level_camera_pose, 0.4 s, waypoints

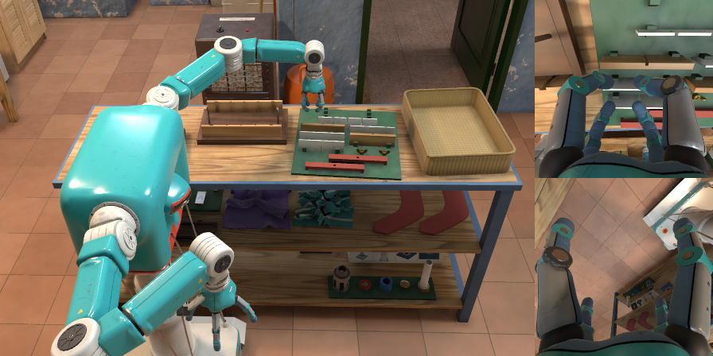R -142 1028 714, 0 100 0, 5 0 100, 126, tips 0 -73 123, 72 0 123, 0 72 123, -72 0 123. L 124 1097 1661, -1 100 0, 79 1 62, 35, tips 0 24 123, 24 0 123, 0 -24 123, -24 0 123. Base. Camera 1240, -2 65 76, 100 4 0
R465757429500600500505500600126t500500500i500500500m500500500r500500500 L531774665499600500579501562035t500500500i500500500m500500500r500500500 B500500500

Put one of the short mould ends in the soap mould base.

R464757429500600500505500600126 Lr499500500 B542500502
